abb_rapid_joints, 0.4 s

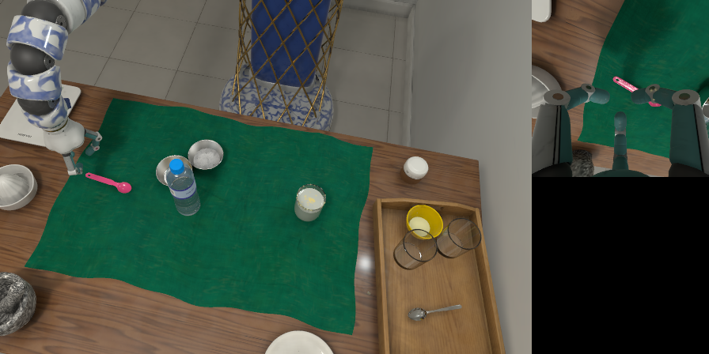R joints 62 30 -31 3 0 -34 -81, 848 -398 83, 0 1 -100, 15 99 1, 34, tips 0 -25 132, 22 12 132, -21 12 132. Torso joints 429. Camera 1280 133 986, -47 -6 -88, -20 98 5
MoveAbsJ [61.9,29.7,-31.0,3.5,-0.4,-34.5,-81.5], vmax, fine, tool0;
g_MoveTo 33.5;
Set_thumb [0.0,-25.0,132.4];
Set_index [21.6,12.4,132.1];
Set_middle [-21.0,12.2,132.2];
Set_torso [428.9];

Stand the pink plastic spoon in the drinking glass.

MoveAbsJ [62.0,30.5,-30.9,2.3,1.2,-33.3,-81.0], vmax, fine, tool0;
g_MoveTo 34.4;
Set_thumb [0.0,-24.9,132.3];
Set_index [21.8,11.9,132.5];
Set_middle [-21.0,12.5,132.7];
Set_torso [432.7];
